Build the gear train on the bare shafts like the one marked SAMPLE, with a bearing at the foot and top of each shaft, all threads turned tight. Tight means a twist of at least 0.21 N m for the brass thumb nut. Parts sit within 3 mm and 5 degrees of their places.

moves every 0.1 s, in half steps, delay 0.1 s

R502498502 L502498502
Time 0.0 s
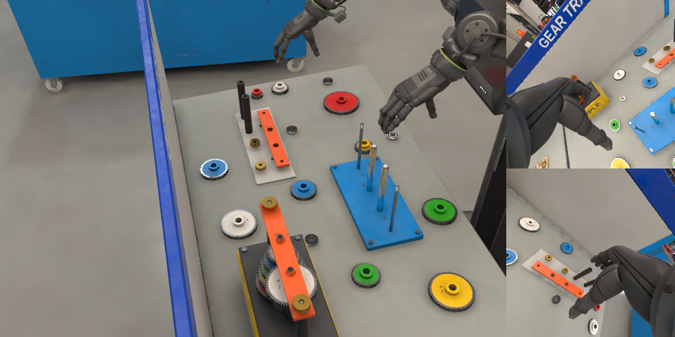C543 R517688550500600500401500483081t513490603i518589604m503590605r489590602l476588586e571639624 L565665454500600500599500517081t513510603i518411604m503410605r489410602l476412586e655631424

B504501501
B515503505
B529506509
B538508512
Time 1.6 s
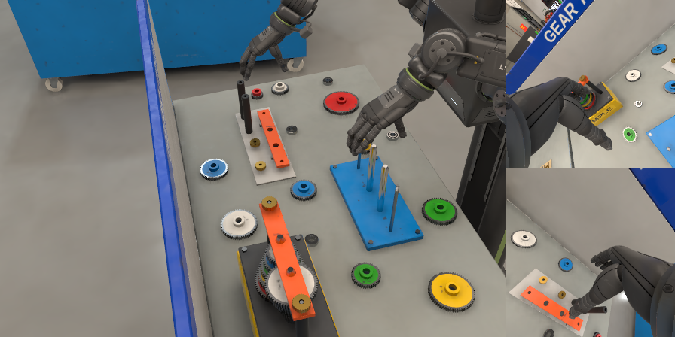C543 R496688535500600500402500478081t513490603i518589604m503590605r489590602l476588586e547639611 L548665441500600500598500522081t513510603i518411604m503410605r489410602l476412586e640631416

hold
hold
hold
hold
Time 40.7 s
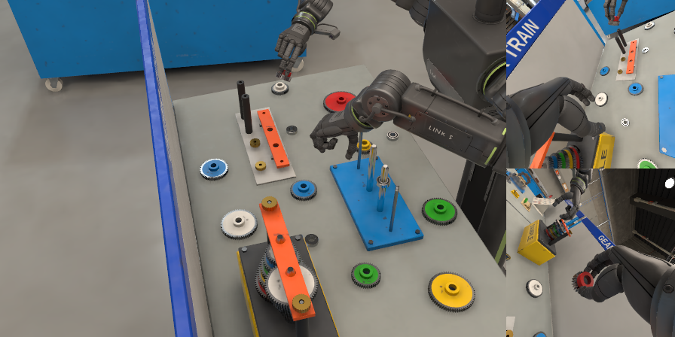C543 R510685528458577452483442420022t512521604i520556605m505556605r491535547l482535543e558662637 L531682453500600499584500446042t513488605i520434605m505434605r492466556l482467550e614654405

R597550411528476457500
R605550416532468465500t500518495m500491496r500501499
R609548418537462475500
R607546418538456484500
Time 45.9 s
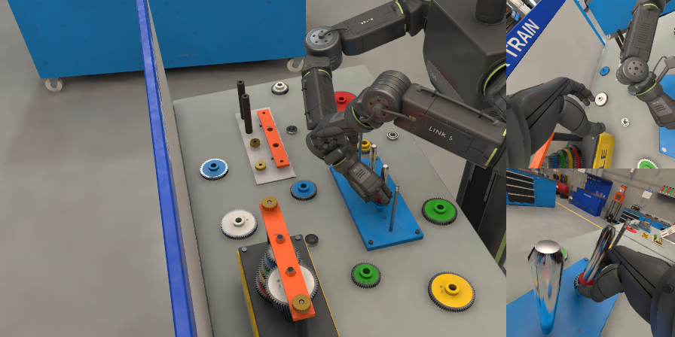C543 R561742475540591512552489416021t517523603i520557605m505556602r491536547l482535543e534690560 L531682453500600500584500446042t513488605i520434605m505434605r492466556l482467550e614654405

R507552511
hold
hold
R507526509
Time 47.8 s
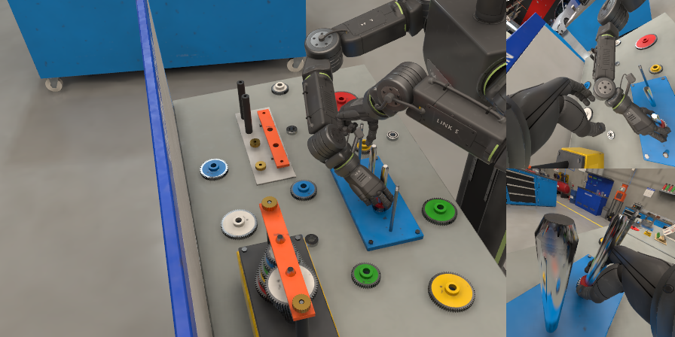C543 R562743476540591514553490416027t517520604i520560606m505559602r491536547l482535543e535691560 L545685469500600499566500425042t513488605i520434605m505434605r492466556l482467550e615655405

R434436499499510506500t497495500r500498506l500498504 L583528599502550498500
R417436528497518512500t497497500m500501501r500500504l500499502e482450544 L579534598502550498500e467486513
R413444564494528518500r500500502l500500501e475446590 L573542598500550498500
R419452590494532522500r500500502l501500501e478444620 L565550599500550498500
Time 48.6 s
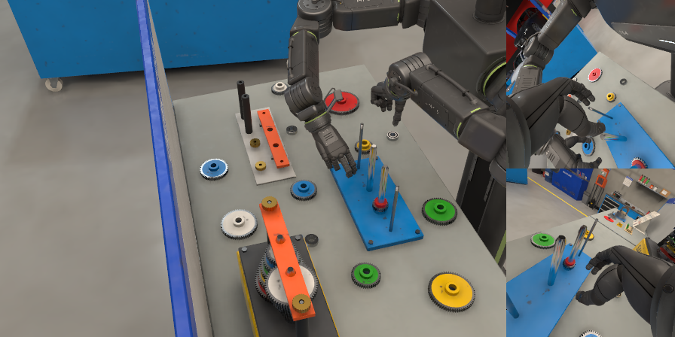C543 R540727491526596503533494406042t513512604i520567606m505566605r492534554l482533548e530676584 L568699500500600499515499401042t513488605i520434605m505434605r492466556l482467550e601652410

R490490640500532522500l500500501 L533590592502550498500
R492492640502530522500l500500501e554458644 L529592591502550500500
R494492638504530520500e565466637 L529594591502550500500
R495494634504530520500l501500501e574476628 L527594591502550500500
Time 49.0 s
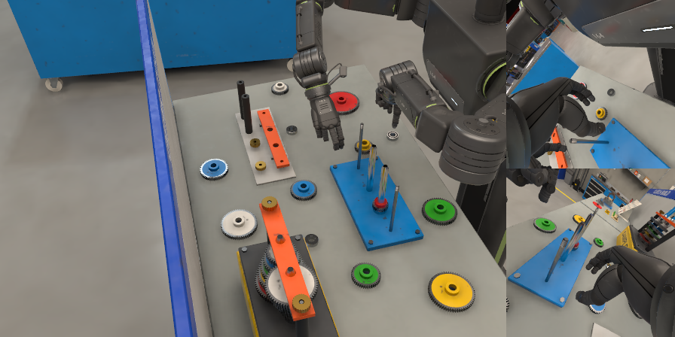C543 R537726514514599498515496401042t513512604i520567606m506567605r492534555l482533549e536668609 L574714515501600499487499401042t513488605i520434605m505434605r492466556l482467550e582655421

R496496618504526519500e574486610 L527594589500550500500
R497496596505522515500e564494583 L527594589500550502500
R498498564505514511500e545500555 L527594589502550502500
R500498538 L528592587502548500500
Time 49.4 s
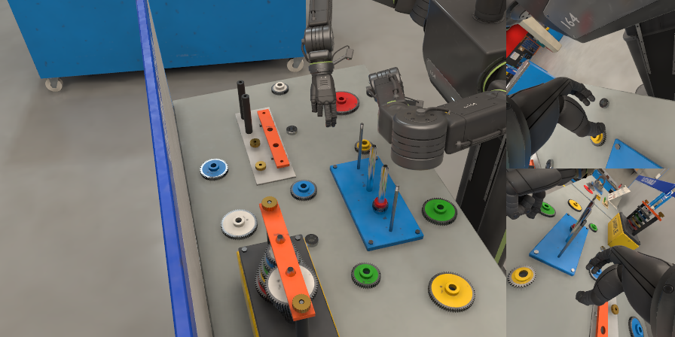C543 R536725534503600498499498400042t513512604i520567606m506567605r492534556l482533550e549665629 L578729530501600499459499409042t513488605i520434605m505434605r492466556l482467550e565664439

R500498518504504502500 L525582577502542500500
R501500506502502500500 L522568562502536500500
L516548544502524502500
L511530527502516502500
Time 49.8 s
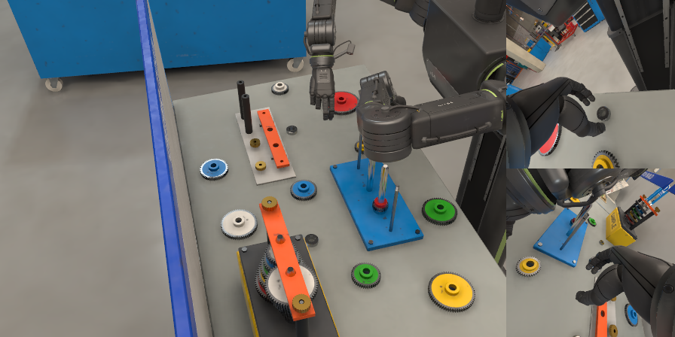C543 R535724539500600500496500400042t513512604i520567606m506567605r492534556l482533550e552665633 L582743543501600499437500422042t513488605i520434605m505434605r492466556l482467550e556676457

hold
R502498498
hold
hold
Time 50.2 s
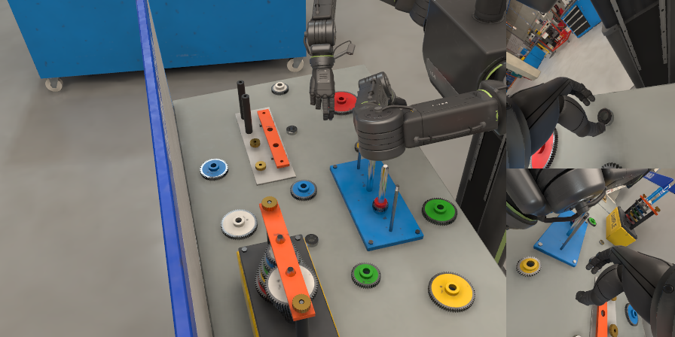C543 R535725540500600500496500400042t513512604i520567606m506567605r492534556l482533550e552665633 L583747547500600500432500427042t513488605i520434605m505434605r492466556l482467550e555680462

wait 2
R504500496
R505500494 L502500496
hold
R502498496
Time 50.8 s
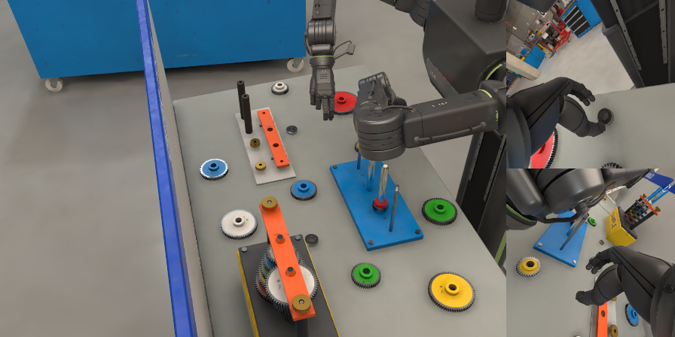C543 R535725539500600500496500400042t513512604i520567606m506567605r492534556l482533550e552665633 L583747546500600500432500427042t513488605i520434605m505434605r492466556l482467550e555680462

hold
hold
L502518498e500506502
L502536496e500516502
L502546496e501526506
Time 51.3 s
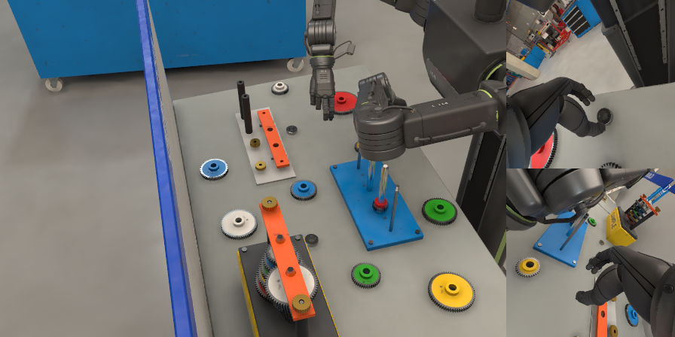C543 R535724539500600500496500400042t513512604i520567606m506567605r492534556l482533550e552665632 L583748546500600500432500427042t513488605i520434605m505434605r492466556l482467550e555680462

L502544498e502528504
L502532498e502520504
L502522498
hold
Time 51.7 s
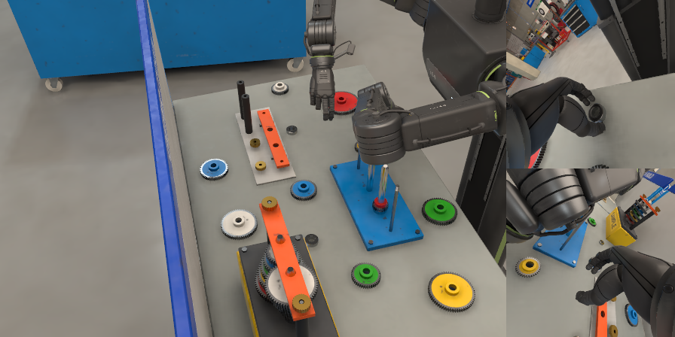C543 R535724539500600500496500400042t513512604i520567606m506567605r492534556l482533550e552665632 L583755546500600500432500427042t513488605i520434605m505434605r492466556l482467550e555684463

hold
Li500499500
Lm500499501
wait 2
R508508519500492500500t500503500i500498499m500499500 L502504500500498500500t500494500i500505500m500505500
R516518542500484500500t500510499i500495499m499496499r500500498l500500499 Lt500488500i500511500m500510500
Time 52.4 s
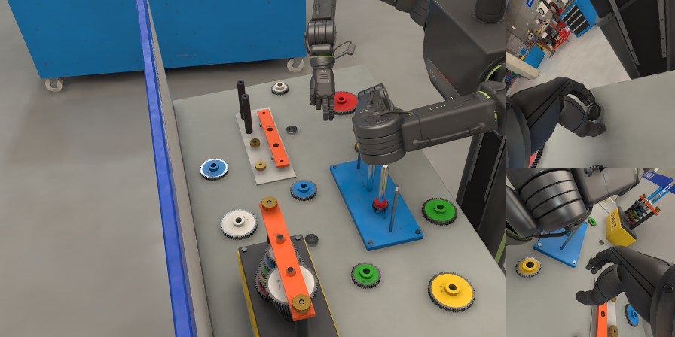C543 R535724539500600500496500400042t513512604i520567606m506567605r492534556l482533550e552665632 L583755546500600500432500427042t513488604i520434605m505434605r492466556l482467550e555684463

R525530571500474500500t500501500i500499500m500499500r500499500l500500501 Li500512500m500512500
R531540593500468500500i500501500 Lt500487500i500504500m500505500
R536546608500462500500m500501501r500500501l500500501 Lt500499499m500504500
R537548614500460500500 Lt500491498i500503499m500502499r500500499l500500499
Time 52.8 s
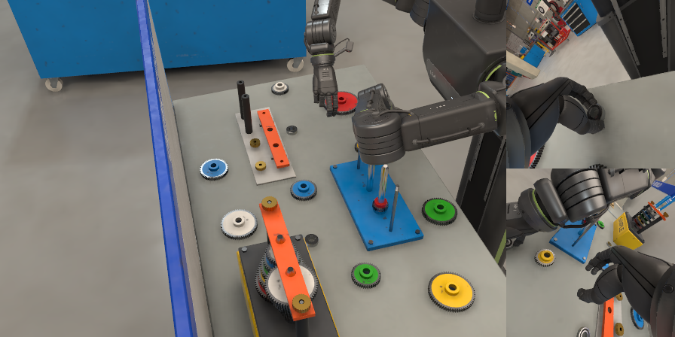C543 R538729549500600500508500400037t513515604i520564605m505565605r492533555l482533550e559670640 L582755546500600499433499426029t513484605i520443605m505443605r492466556l482467550e555684463

R537548614500458500500 L504502498t501483496i499508498m500506498r500500497l500500498
R537550614502458500500 L502498496t502476494i499510498m500508497l501500498
R537550614502458500500 L501482492502498498500l501500498
R537548610502460500500 L496464483500496498500i499511497m499510496r500500498l501500498
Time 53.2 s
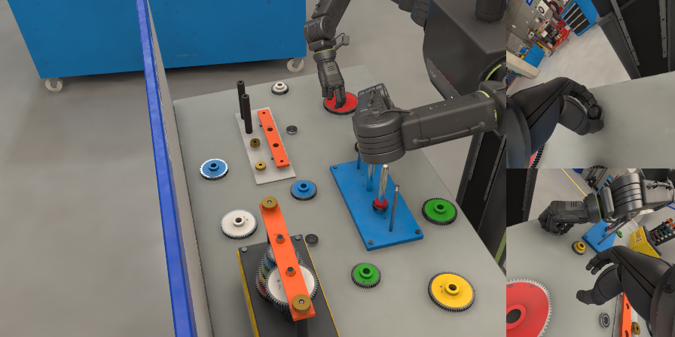C543 R544737568500600499530499405039t513514604i520565605m505566605r492534556l482533551e574676649 L583755546500600499433499426026t513482604i520444605m505444605r492466553l482467549e555684463

R535540596502464500500 L484442460500490500500t501485497i499509498m499507498r500500498
R529532577502472498500 L474428435500484500500r500500498l500500498
R519522550502480498500e520504506 L466418418500480500500t501484496m500508497r500500498l500500498e534442397
R511512529 L461414410500478500500t501481495i498510497r500500498e545442390
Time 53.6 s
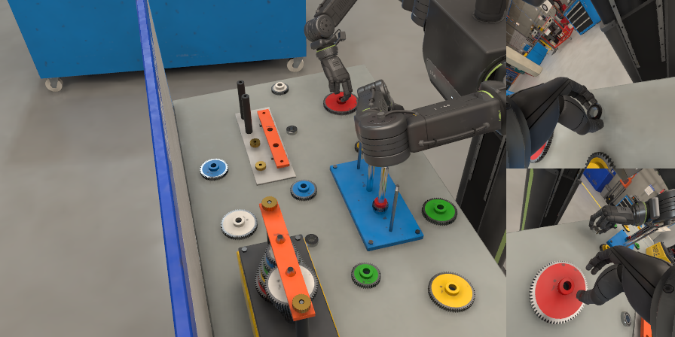C543 R549744584500600499549499413039t513514604i520565605m505566605r492534556l482533551e584678654 L580748541500600500436500423026t513482605i520443606m505444605r492466551l482467547e557679455

R507506515502494500500 L459410408500478500500t502479494i498511496m500509496r500500498l500499498e555442393
L461410406500478500500t502478494i498512496m500510496r500499498
L461408406500478500500l500499498
L461410406498478500500
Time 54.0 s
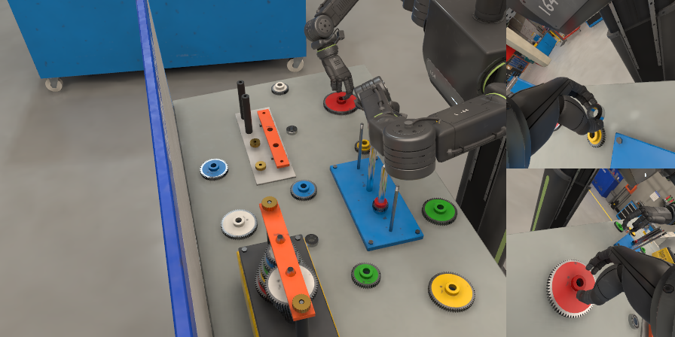C543 R550746588500600500553500415039t513514604i520565605m505566605r492534556l482533551e586678654 L573733526500600500447500415026t513482605i520444605m505444605r492466549l482466544e565670437

L459410404498478500500
L457414401498478500500r500499499e582470426
L456424399500478500500e583476432
L456436399500480500500
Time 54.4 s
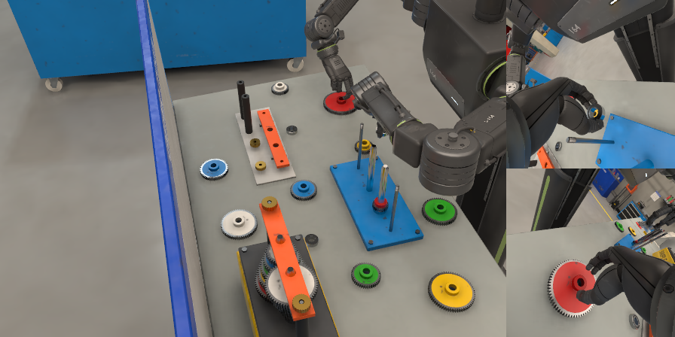C543 R550746589500600500554500416039t513514604i520565605m505566605r492534556l482533551e586678654 L566719511500600500458500409026t513482605i520444605m505445605r492465548l482465543e578664422

L464452412500484498500
L473468431498488498500
L482482454498492500500
L489492473
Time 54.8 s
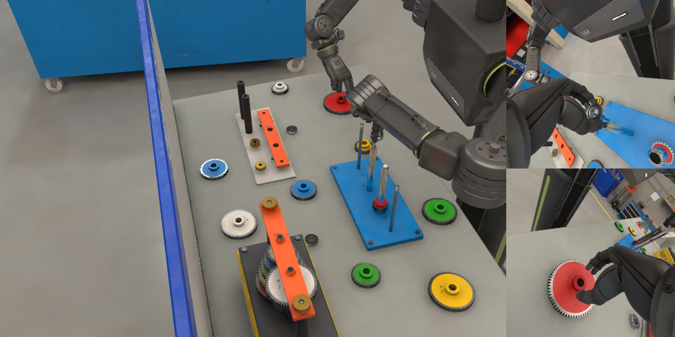C543 R550746588500600500554500416039t513514604i520565605m505566605r492534556l482533551e586678654 L560710496500600500467501405026t513482605i520444605m505445605r492465547l482465543e590663413

L495496487t502484496i499508498m500506498r499499499l500499500
L499498494500498500500
hold
hold
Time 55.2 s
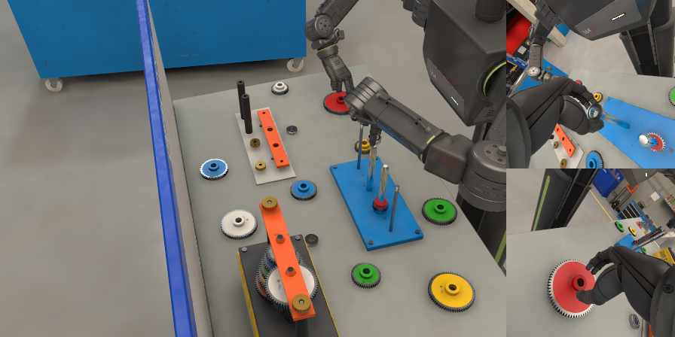C543 R550746588500600500554500416039t513514604i520565605m505566605r492534556l482533551e586678654 L558709493500600500469500405026t513482605i520444605m506444605r491464547l482465543e592663412

hold
L504512500
L504522502
L504528502
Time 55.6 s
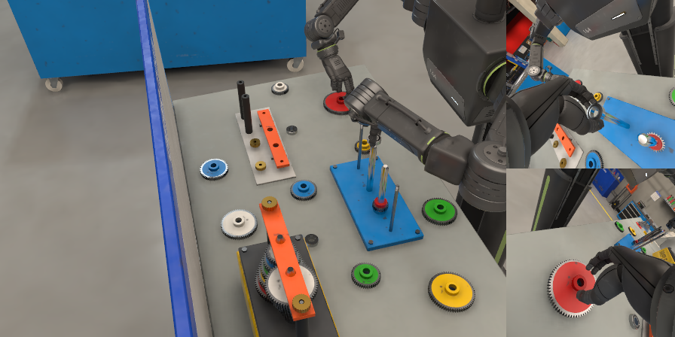C543 R550746588500600500554500416039t513514604i520565605m505566605r492534556l482533551e586678654 L558710493500600500470500405026t513482605i520444605m506444605r491464547l481464543e592663412

L504526500
L504524500
L504522500
hold
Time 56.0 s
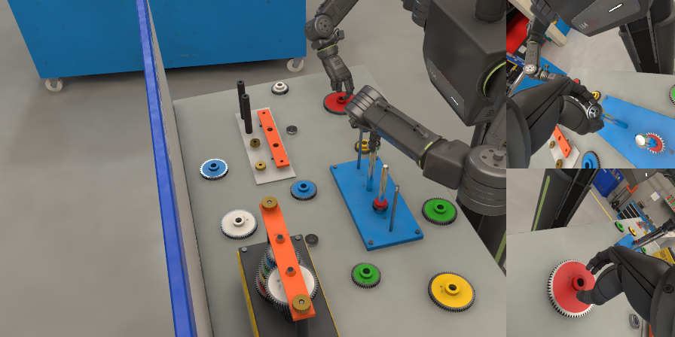C543 R550746588500600500554500416039t513514604i520565605m505566605r492534556l482533551e586678654 L558714493500600500470500405026t513482605i520444605m506444605r491464547l481464543e591665412

hold
Lt501483496m499507497
Lt501481495i499510497m499508497
Lt501479495i499511497m500509497
Lt502478494m500509497
L502502498t501489498i499506499m500505499
Lt501500500i499500500m499500500
L502498498t500501500i499499500m500499500
L502496498t500501500i500498500m500498500
L500488498498500500500t500502500i500498500m500498500e500490500
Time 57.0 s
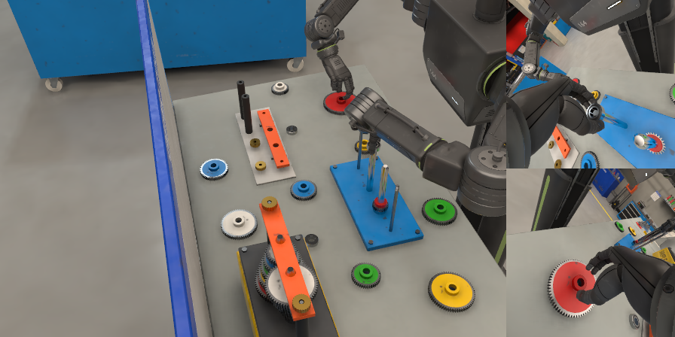C543 R550746588500600500554500416039t513514604i520565605m505566605r492534556l482533551e586678654 L558715493500600500470500405029t513484605i520442605m505443605r491464547l481464543e591666412

L500482498t500503500i500497500m500497500e500484502
L502480498i500497500m500497500
L502480498498500502500t500501500r500500501
L502486498t500499500i500497500m500497500l500500502
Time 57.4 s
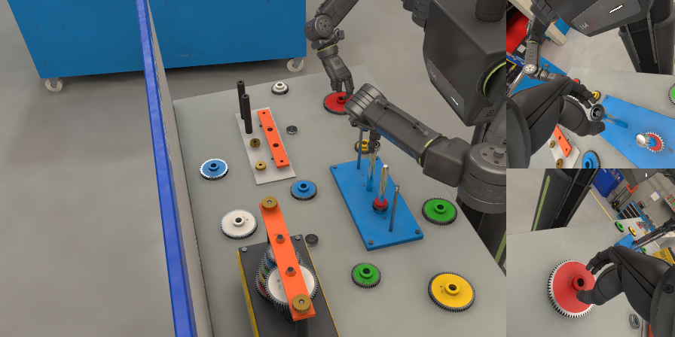C543 R550746588500600500554500416039t513514604i520565605m505566605r492534556l482533551e586678654 L558713493500600499470499405035t513487605i520439606m505440605r491464547l481464543e591664412

Lm500497500r500502505l500501503
Lr501503505l501502505
Lr500501505l500501503
Lt499499500r500500504l500500502
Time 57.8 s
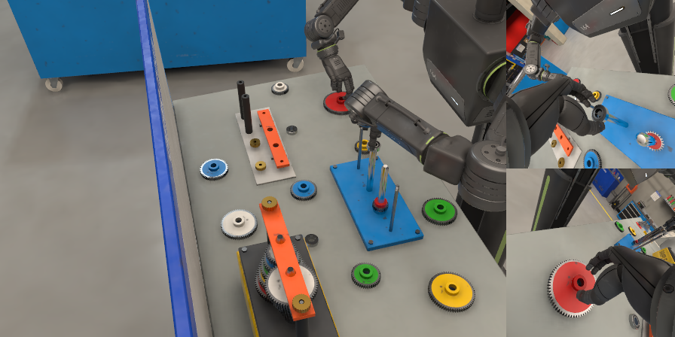C543 R550746588500600500554500416039t513514604i520565605m505566605r492534556l482533551e586678654 L558711493500600498470498405037t513486605i520436606m505437605r492466552l482466547e591663412

Ll500500501
R502502500 Lt500497500i500503500m500503500r500500502l501501503
R502514500 Lt500494500i500506500m500505500
R502526498 Lm500505500
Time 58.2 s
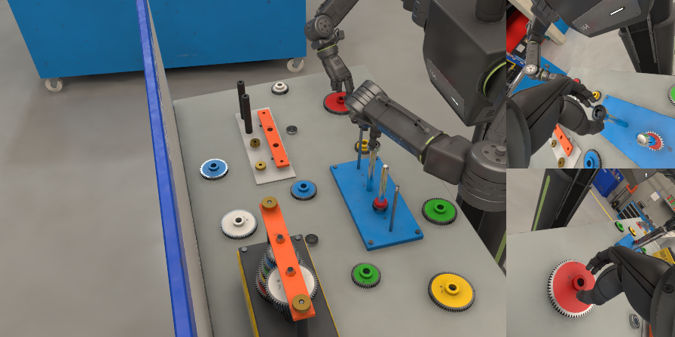C543 R550746588500600500554500416039t513514604i520565605m505566605r492534556l482533551e586678654 L558711493500600498470498405034t513484605i520438606m505438605r491466555l482467549e591663412

R502532498 Lt500495500i500506500m500505500
R502530498 Lt500495500i500505500m500505500
R502524500 Lt500495499i500503499m500502499
R502516500 L502500500t502477492i498512496m500511496r500500498l500500498
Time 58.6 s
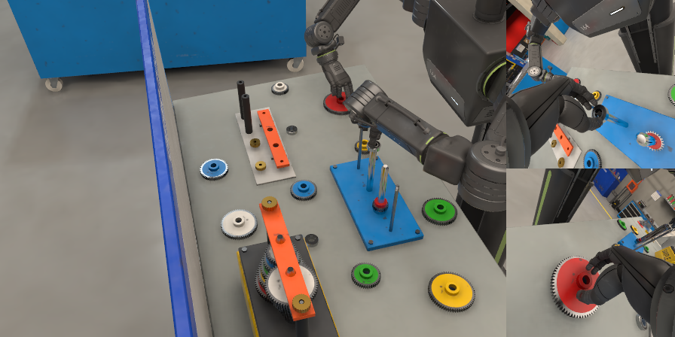C543 R550752588500600500554500416039t513514604i520565605m505566605r492534556l482533551e584679653 L558711493500600498470498405020t513478605i520445606m505445605r492466555l482467550e591663412

L502502500t500495498i499503499m500502499r500501500l500500499
Lt502485494i499508498m500508497r500500499l500500499
Lt499511504i501494502m500496502r500500501l500500501
L500504500
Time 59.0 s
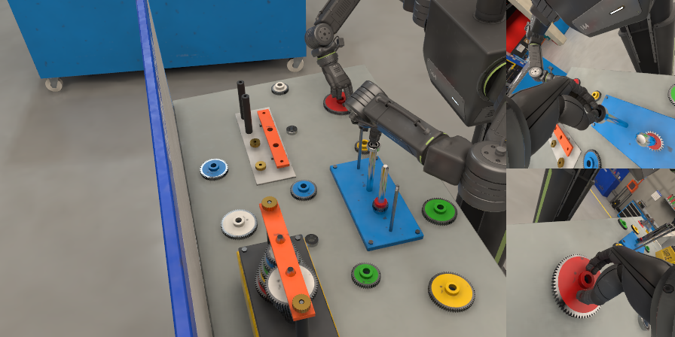C543 R550753588500600500554500416039t513513604i520565605m505565605r492534556l482533551e584679653 L558712493500600498470498405000t514463600i519453603m505452602r492466555l482467549e591663412

L502510500
L502516500
L502524498
Rm500501501 L502534498
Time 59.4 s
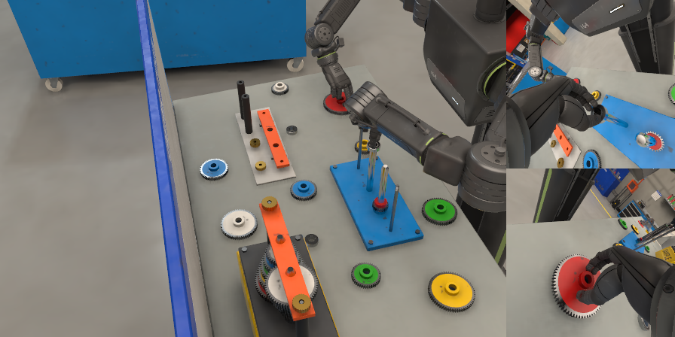C543 R550753588500600500554500416039t513513604i520565605m505565605r492534556l482533551e584679653 L558712493500600498470498405014t513474604i520448605m505447604r492466555l482467550e591664412

Ri500501501 L500542498t500502500
L500546498i501497501m500498501
Rt500499501m501501501 L500548498m501498502
L500552496t499502501
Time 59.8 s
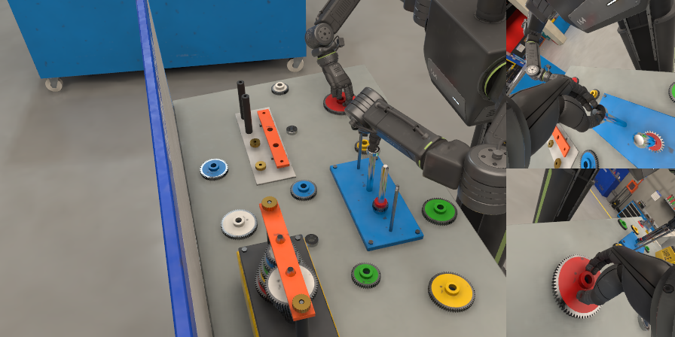C543 R551753588500600500554500416039t513513604i520565606m505565605r492534556l482533551e583679653 L558717493499600498470498405014t513474604i520448605m505447604r492466555l482467550e591666412

L502556498t500496499i500500501m500501500
Rt500499500m500502500 L502558498t500493498i499502499m500502499r500500498l501500498e496518500
L502556498t500491498i499503499m500503499
Rt500499499 L502550498t501490498i499504499m500503499r500500497
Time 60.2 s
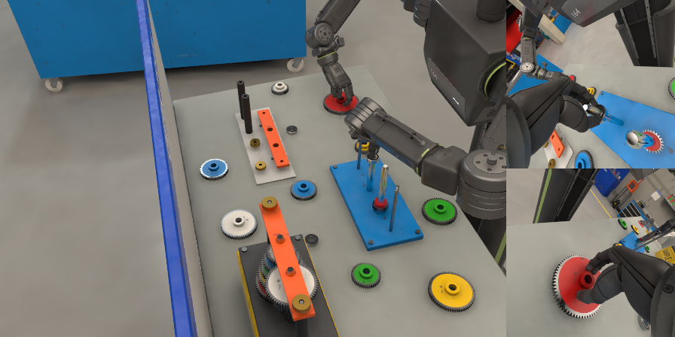C543 R551752588500600500554500416039t513513605i520565606m506566605r492534556l482533551e584679653 L558723493499600498470498405013t513474603i519448604m505448604r492466554l482467549e590668412

Ri500502499 L502540498t501489498m500502500l500500498
Lt501488497i500504500m500502500r500500498l500500498
Lt501487496i500504499m499503499r500500498l500500498
Ri500501500 L500518500r500500498l500500498
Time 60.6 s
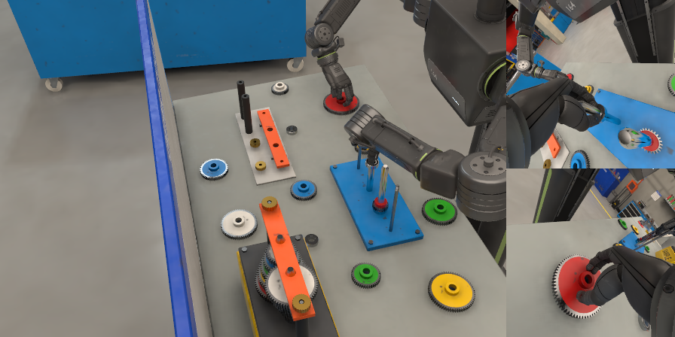C543 R551753588500600500554500416041t513513604i520566605m505566605r492534556l482533551e583679653 L558727492499600498470498405010t513473604i519450604m505451603r492466552l482467547e590670412

Ri500500501m500500501 Lt501490497i500503499m500501500r500500498
Rt500500501i500499501 Lt501493498i500501500m500500501r500500498l500499498
Rt500506500i500495500m500495500 L502512500t500497499r500500499l500500499
R498504500500498500500t500511500i500490500m500490500 L502504500t499500500i499500500m499500500r500500501l500500501
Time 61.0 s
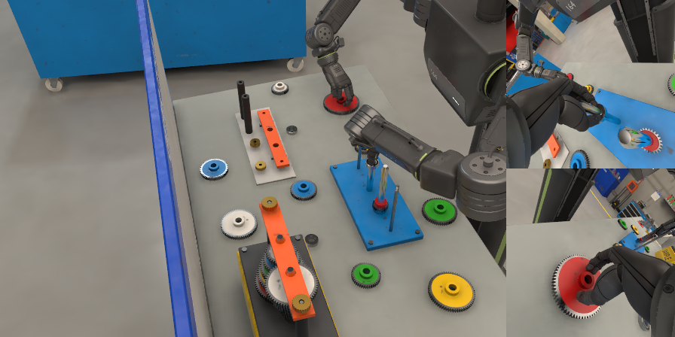C543 R551753588500600500554500416041t512512604i520566606m505566605r492534556l482533551e584679653 L558727492499600498470498405010t513473604i520450604m505451603r492467549l482466544e590670412

Rt500512500i500488500m500488500 L500494500t500501500i500499500m500499500
Rt500512500i500488500m500489500 L500482500t500502500i500498500m500497500
R500506500t500507500i500493500m500501500 L500460500t500502500i500497500m500497500
Rt500501499i499496499m500498499 L502432502t500503500i500497500m500497500
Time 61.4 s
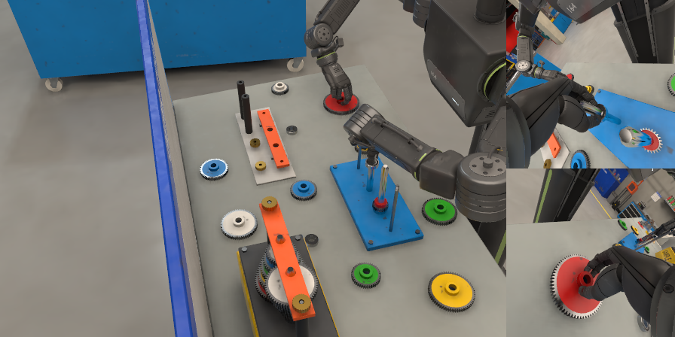C543 R550752588500600499554499416023t513521605i521559607m506556606r492534556l482533551e583679653 L558725492500600498470498405014t512474604i520447604m504449603r492467551l482466546e590670412

Rt500513496i498491497m499493497r500500498l500500498 L513422487500498500500t500509501i500490501m500490501r500500502l500500501e525466490
Rt502524491i497485495m499486495 L536428461500492500500t500513501i500487501m501486502l501501502
R502504502t503531487i497480494m499484493r500500497l501500498 L559448433500486500500m501488502l501501503
R502502502i498481494l501500498 L575470413500482498500m501493501r500500502l500500503
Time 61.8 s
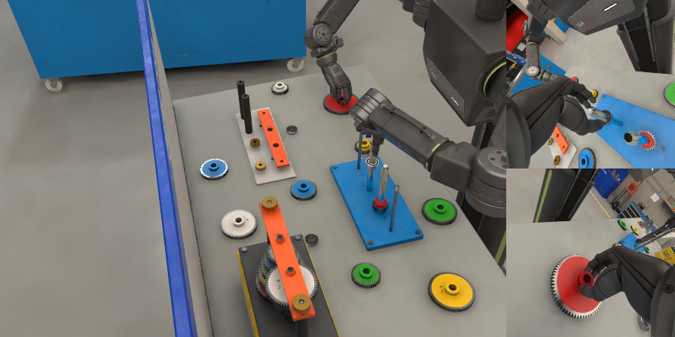C543 R550753588501600499554499416021t513524604i520558606m505555605r492534554l482533549e583679653 L561714489499600498472498404035t512485605i520436605m505437605r492467552l482467547e594665410

R502490498i498480493m500485493r500500498 L582488400500480498500i500498500m500497500l500500502
R503472492r500500498l500500498 L585502394500480498500r500500502
R505448472t503530487r500500498l500500498 L581512389500478498500m500499500
R507422444 L577524387500478498500
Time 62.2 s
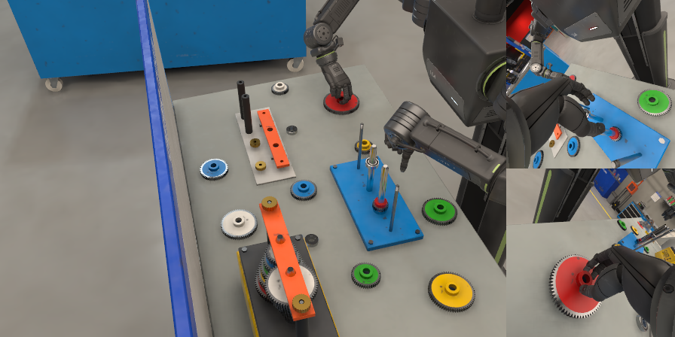C543 R550751587500600499554499416019t512524604i522556606m504554605r492534551l482533547e583679653 L573711473500600499483499401043t512489605i520433605m505433605r492467554l482467550e618669402

R510400421t505530486i495482494m500487494r500500498l500501498 L570536384500478498500
R509390408 L560548381500478498500
R509390404500498500500e438470474 L550560382500478500500e589520517
R509392404i497481493r500501498l500501498 L541570386498478500500
